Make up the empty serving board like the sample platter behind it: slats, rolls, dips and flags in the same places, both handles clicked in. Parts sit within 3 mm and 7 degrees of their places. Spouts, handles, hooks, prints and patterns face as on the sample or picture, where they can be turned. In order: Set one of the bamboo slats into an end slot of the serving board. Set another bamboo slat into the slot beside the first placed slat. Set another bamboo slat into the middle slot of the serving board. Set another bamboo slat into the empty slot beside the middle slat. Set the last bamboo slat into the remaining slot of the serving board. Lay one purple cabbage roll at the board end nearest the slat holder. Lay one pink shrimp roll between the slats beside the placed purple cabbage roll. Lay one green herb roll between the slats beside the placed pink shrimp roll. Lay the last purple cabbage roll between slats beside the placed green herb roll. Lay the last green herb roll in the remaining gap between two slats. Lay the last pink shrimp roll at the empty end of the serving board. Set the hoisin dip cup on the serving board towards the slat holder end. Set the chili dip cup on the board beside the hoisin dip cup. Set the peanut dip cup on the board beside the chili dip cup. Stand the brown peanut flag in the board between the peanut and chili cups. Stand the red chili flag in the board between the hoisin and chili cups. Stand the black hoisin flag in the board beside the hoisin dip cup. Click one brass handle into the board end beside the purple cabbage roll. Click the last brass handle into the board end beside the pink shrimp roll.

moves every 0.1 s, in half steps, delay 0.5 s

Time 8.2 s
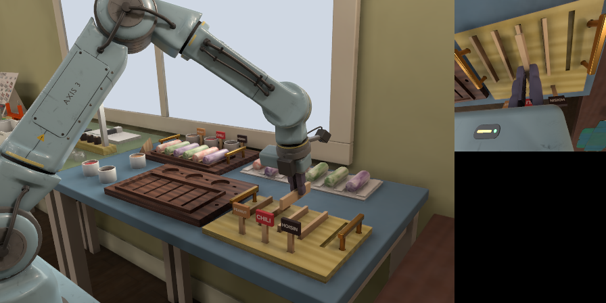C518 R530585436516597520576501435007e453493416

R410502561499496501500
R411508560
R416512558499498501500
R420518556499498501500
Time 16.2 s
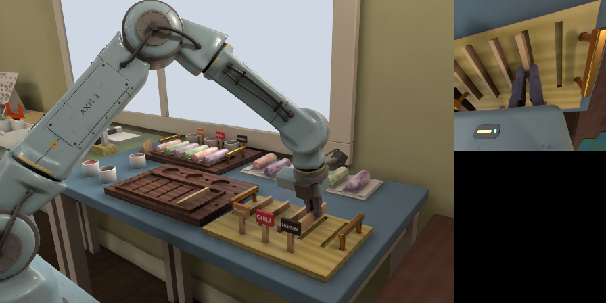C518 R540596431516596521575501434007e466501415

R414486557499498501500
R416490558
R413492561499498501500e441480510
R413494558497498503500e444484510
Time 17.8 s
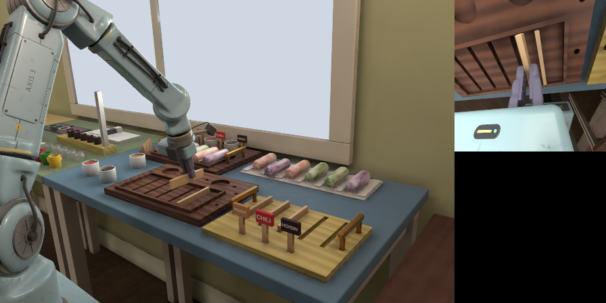C518 R468590477513598517578501437007e416485429

R500500500
hold
R500510500
R500522500499500499500
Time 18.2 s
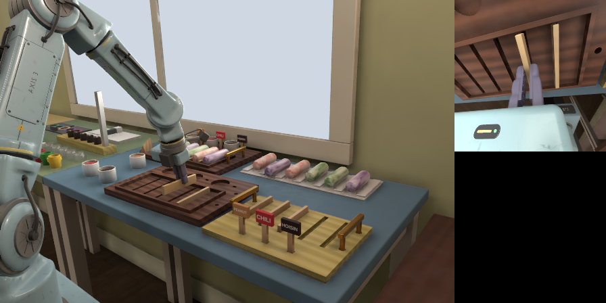C518 R464595480512598517578501438007e414487433

R499524499
R499518499
R500512500
R503508503
R501506501503500497500
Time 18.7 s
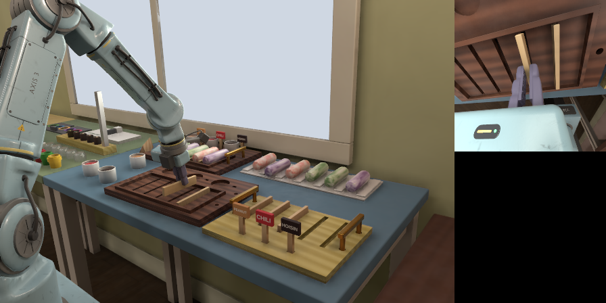C518 R464596480513598517578501438007e415488433

R500508500504500496500
R499508499506500497500
R499508499506500497500
hold
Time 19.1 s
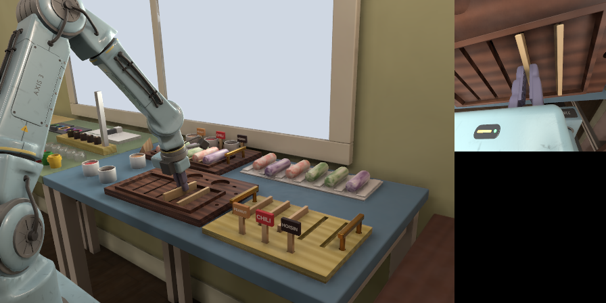C518 R464600480513598516578500438007e416490436

R500502500501500499500
hold
hold
R500502500500500500513
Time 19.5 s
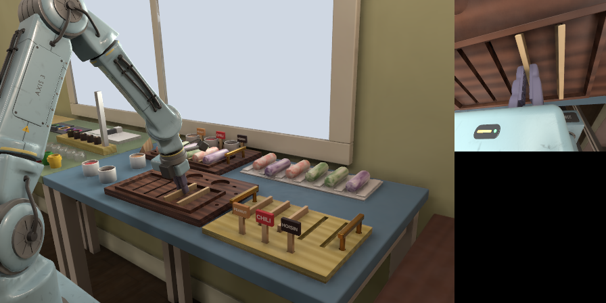C518 R464602480516597520578500437007e417489435

hold
hold
hold
R500492500
R503476500
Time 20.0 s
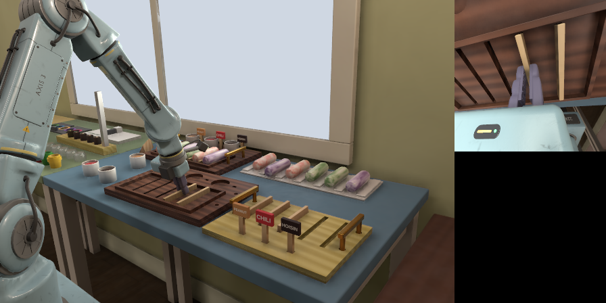C518 R464602480516597520578500437007e417489435

R511464494
R524460484
R542464473
R564470458500502500500
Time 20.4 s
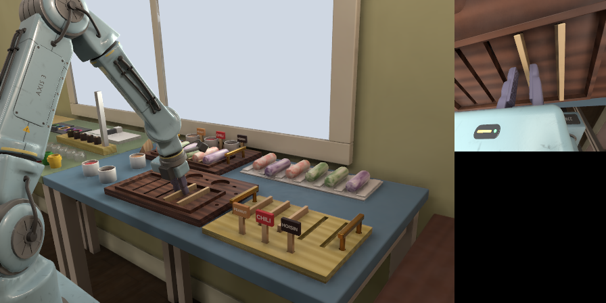C518 R464602480516597520578500437020e417489435

R582476448
R591482443500502500500
R594486440500502500500
R594490440500502500500
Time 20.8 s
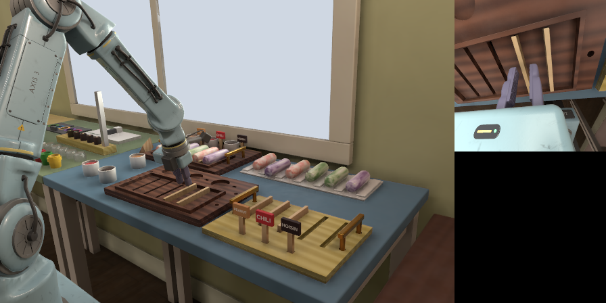C518 R469593476516597520578500438020e417486430

R594496440500502500500
R593500442500502500500
R594504440e566518479
R591508440500502500500e569522479
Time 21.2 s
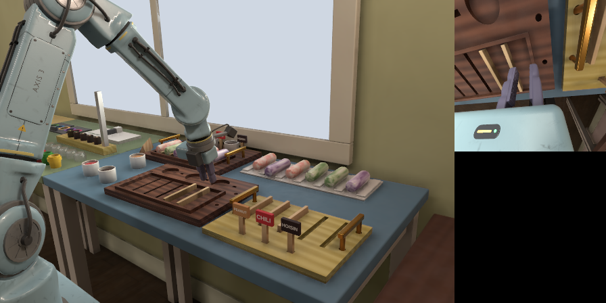C518 R486589466516597520577500436020e424485425

R590512442500504500500
R587520445
R576530454
R553538467
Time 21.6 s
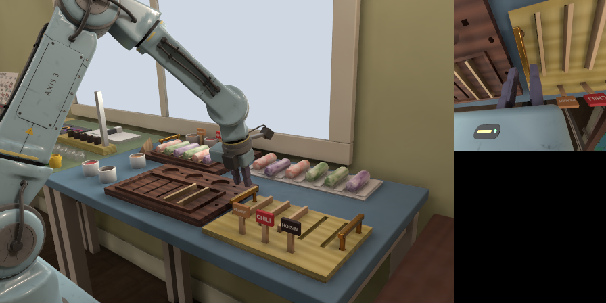C518 R507589453516597520576501435020e437487422

R529538481
R511532494
R500528500
R494522503
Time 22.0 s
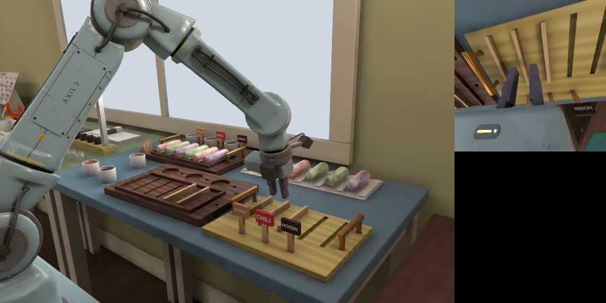C518 R529593440516597520575501434020e456495418

R496516504
hold
hold
hold
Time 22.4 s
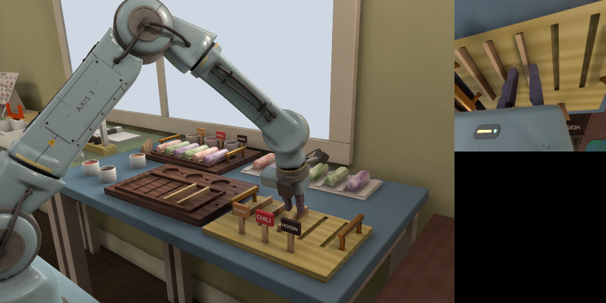C518 R533601438516596520575501434020e462500418

R500500500500500500480
hold
hold
hold
